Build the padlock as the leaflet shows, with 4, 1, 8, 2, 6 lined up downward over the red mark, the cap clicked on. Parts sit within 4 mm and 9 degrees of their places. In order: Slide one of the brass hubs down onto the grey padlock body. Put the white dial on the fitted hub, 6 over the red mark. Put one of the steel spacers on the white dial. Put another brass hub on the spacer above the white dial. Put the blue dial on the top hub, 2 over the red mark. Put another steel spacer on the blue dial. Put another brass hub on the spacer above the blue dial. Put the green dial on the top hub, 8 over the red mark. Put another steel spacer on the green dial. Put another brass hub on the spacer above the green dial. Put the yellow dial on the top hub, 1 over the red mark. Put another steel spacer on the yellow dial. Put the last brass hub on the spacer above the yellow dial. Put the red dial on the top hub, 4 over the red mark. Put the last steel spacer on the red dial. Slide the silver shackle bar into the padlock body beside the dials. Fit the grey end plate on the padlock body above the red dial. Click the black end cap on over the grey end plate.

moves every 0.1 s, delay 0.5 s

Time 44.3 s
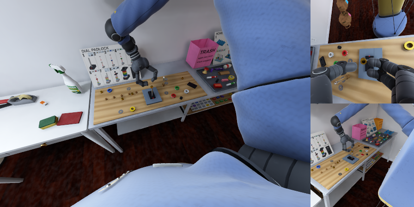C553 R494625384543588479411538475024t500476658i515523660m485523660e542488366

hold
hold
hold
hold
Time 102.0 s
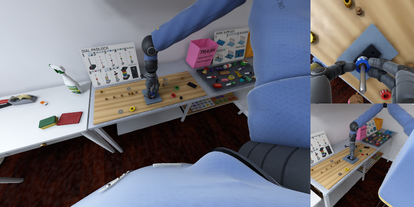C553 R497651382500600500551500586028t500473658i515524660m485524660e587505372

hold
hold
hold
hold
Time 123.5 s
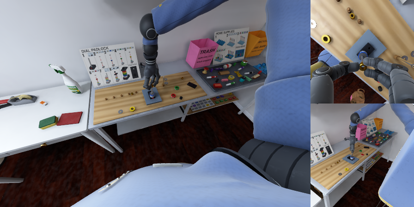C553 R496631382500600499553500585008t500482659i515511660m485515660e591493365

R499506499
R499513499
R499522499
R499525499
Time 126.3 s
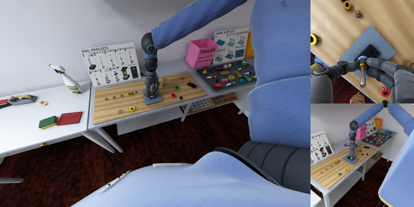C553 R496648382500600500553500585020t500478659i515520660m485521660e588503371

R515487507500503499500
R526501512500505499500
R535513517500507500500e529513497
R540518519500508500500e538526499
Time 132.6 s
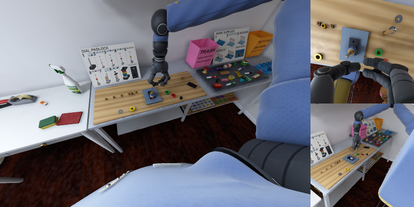C553 R509628384500600500591500541001t500486659i515510660m485510660e609504364

R508508504500529500500m500510500
R508510504500535500500e508513501
R506509503500535499500
R505508502500535499500t500500499
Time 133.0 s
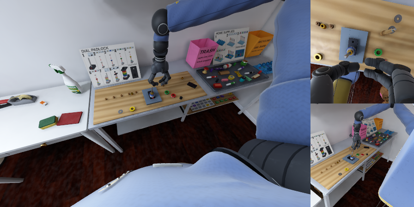C553 R510627385500600500592500538024t500475659i515522660m485521660e610505364

R505507502500536500500
R505507503501536500500e508513501
R505507503501535500500e506511501
R504507502500535500500e505511501
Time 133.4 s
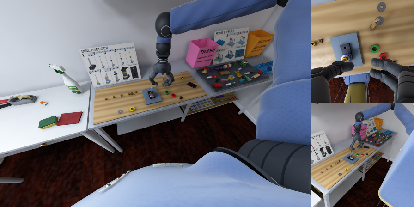C553 R514631387500600500600500494041t500467660i515531660m485531660e613509364

R504507502500536500500e505513501
R505507503500535500500e505514501
R505507503500535500500e507512500
R506508502500535500500
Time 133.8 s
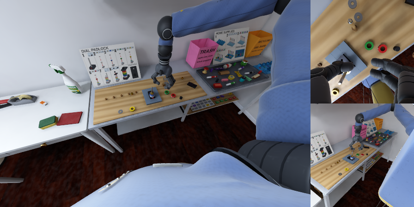C553 R516635388500600500583500445041t500467659i515531660m485531660e615514365

R506508502500536500500
R507510503500535499500e503504500
R508513504499532499500e501496499
R510517507500520500500e503503499
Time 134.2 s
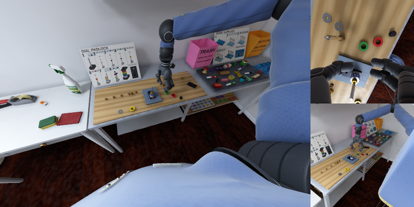C553 R518639390500600500545500411041t500467659i515531660m485531660e618518365

R514523508500508500500e509513499
R513522507
R509516504
R503507502501500500500
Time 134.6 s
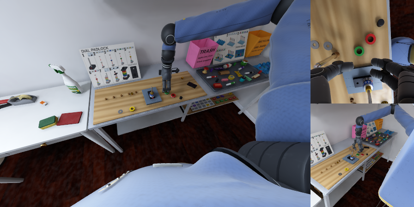C553 R521644391500600500497500400041t500467659i515531660m485531660e619520365

hold
hold
hold
R500499499
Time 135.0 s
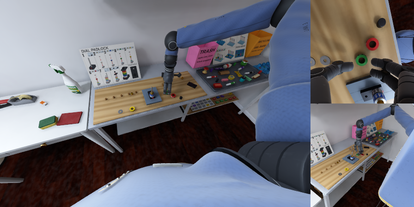C553 R526653394500600499490499401041t500467659i515531660m485531660e621524365

hold
hold
hold
R498505499
R498511499
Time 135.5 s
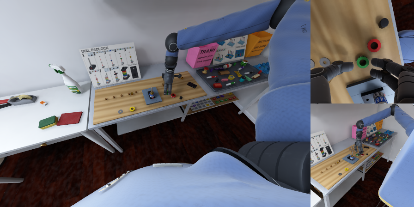C553 R527653395500600500489500401041t500467659i515531660m485531660e622525365

R498514499
R499513499
R500510499
R500506498
hold
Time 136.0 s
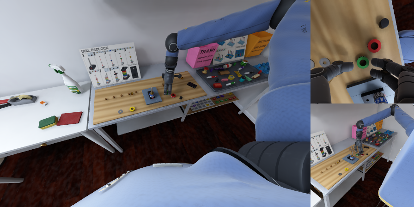C553 R526655395500600500489500401041t500467659i515531660m485531660e621527366

hold
Rt500506500i500495500m500495500
hold
hold
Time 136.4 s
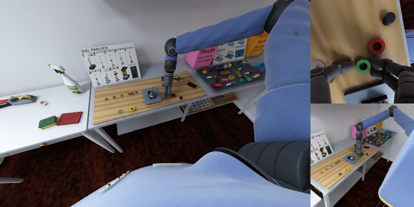C553 R526660395500600500489500401041t500467659i515531660m485531660e620529366

Rt500503500i500495500m500495500
Rm500495500
Rt500498500i500500501m500500501
Rt500500499i500500499m500500499
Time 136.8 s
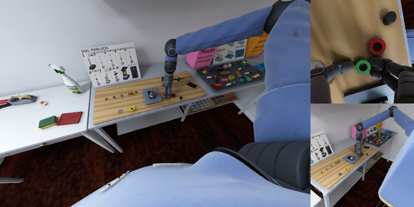C553 R526660395500600500489500401034t500471658i515528660m485528660e620530366

Rt500502499i500499499m500499499
R499497499
R499491499t500503500i500498500m500498500
R497479498500501500500e501489497
R492467496500502500500t500503499m500497499e500481496
R486458494500503500500i500497499m500497499e495478497
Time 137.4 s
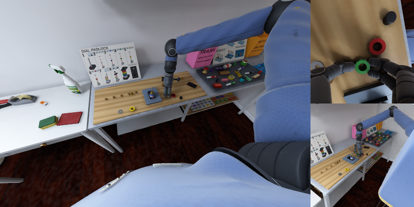C553 R526661395500600500489500401031t500471658i515525659m485525660e621530366

R480454493500505500500e489478499
R475453492500506499500e486477501
R471456490499506499500e481479503
R465463487499506500500e475478504
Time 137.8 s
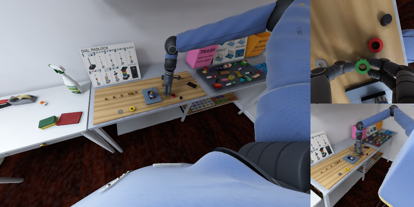C553 R525653394500600500488500401030t500472658i515525660m485525660e620525365

R458474485499506500500e463470505
R456483485500505500500e459473506
R458491486500504500500e463486508
R466497487500503500500
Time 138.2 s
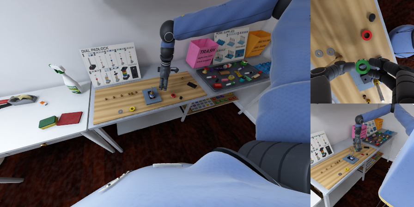C553 R516635391500600500480500402030t500472658i515524660m485525660e615515365

R477498491500502500500
R487499495
R495499497
R498499498
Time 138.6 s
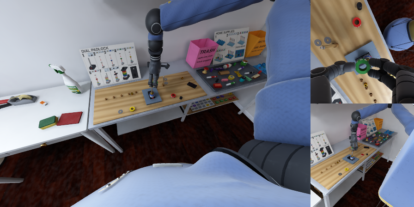C553 R499627386500600500473500404030t500472658i515524660m485525660e599504368

hold
hold
hold
hold
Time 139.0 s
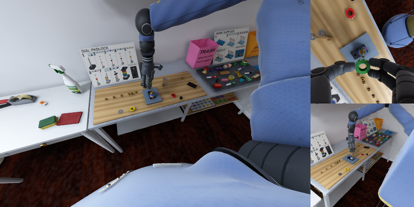C553 R492627383500600500471500404030t500472658i515524660m485525660e593504370

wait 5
R506504497
R512510496
R512519496
R508525497
R504529498500499500500
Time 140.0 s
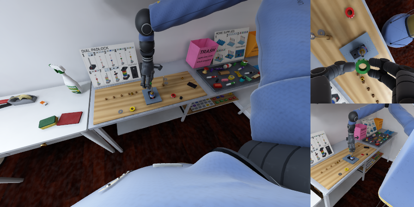C553 R492627383500600500471500404030t500472658i515524660m485525660e593504370

R500528499e498516506
R499521499e497513505
R499513498e499511504
R500507498e501508502
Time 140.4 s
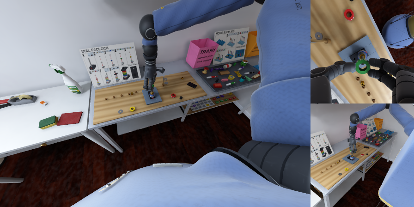C553 R496635382500600500471500404030t500472658i515524660m485525660e596509371

R500505499
R499502499
hold
hold
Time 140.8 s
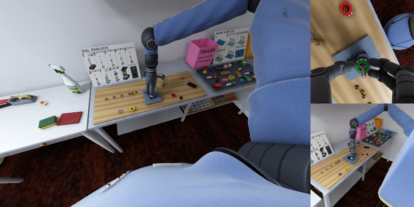C553 R497645382500600500472500404030t500472658i515524660m485525660e596515373

hold
R499502499
R499505499500499500500
Rt500501500i500499500m500499500
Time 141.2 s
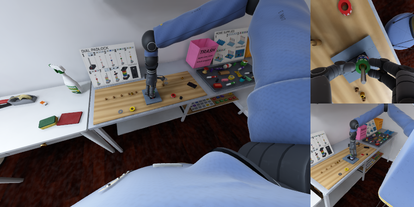C553 R497646382500600500472500404029t500472658i515524660m485525660e595516373

Rt500499500i500501500m500501500
Rt500498500i500502500m500502500
Rt500496500i500504500m500504500
R500499499t500497500
Rt500499500i500503500
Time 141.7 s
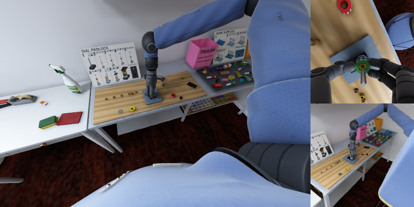C553 R497648382500600500473500404030t500472658i515524660m485525660e595517373

hold
Rm500501500
hold
hold
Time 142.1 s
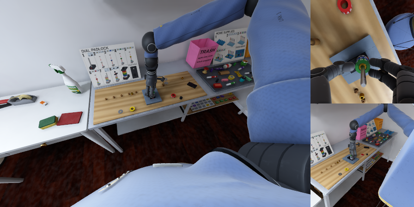C553 R497648382500600500473500404037t500468658i515528660m485528660e595517373

hold
R499489499
R499478499
R499465499
R499458498t500501500e505476490
R496461497t500503499i500498499m500498499e501477491
R490472494t500503500i500497500m500497500e495485496
R478491487t500501500i500499500m500498500e482496504
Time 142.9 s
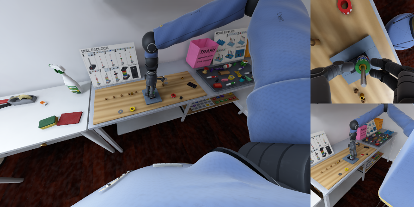C553 R497645382500600500473500404038t500469658i515529660m485529660e596514372

R467506481t500502500i500498500m500498500e468504510
R459516475t500499500i500499500e459511514
R456517474t500502499i500498499m500498499e456511513
R455519472t500500501i500500501m500500501
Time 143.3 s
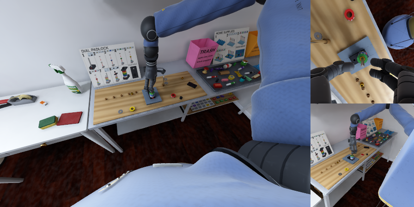C553 R496630382499600500473500404035t500471658i515528660m485529660e596505369

R456519472t500500501m500500501
R455518472i500501501
R455518472e451515507
R455519472e451516505
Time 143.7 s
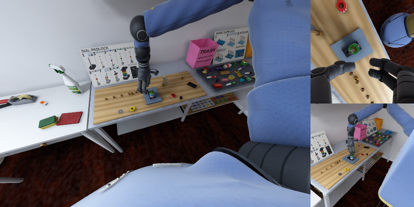C553 R482633374500600500473500404032t500472658i515526660m485527660e580507374

R456519473e452517503
R459518475e455518501
R465515479e462516500
R475513485e474514500
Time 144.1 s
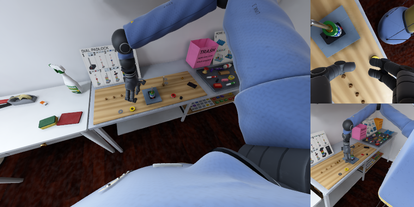C553 R463641363500600500473500404032t500472659i515527660m485526661e559513378

R485510490
R493505495
R498500498500500500500
R500499499
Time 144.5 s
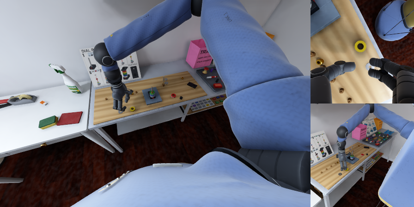C553 R446650352500600500473500404032t500472659i515527660m485526661e539519378

hold
hold
hold
hold
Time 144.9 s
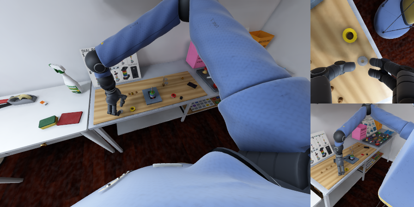C553 R441653349500600500473500404032t500472659i515527660m485526661e535522378

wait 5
R500506500
R500512500
R499515499
R499513499
R500510499
R500506499
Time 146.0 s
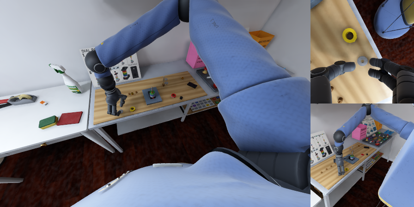C553 R441654349500600500473500404032t500472659i515527660m485526661e535523378

hold
hold
Rt500505500i500495500m500495500
hold
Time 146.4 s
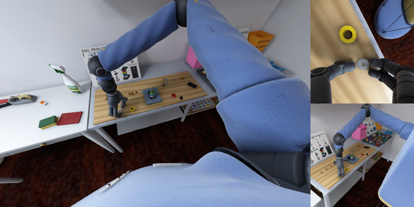C553 R441660349500600500473500404032t500472659i515527660m485526661e534527379

Rt500505500i500495500m500495500
Rt500503500i500495500m500495500
Rt500503500i500495500m500495500
Ri500495500m500495500
Rt500499499i500499499m500499499
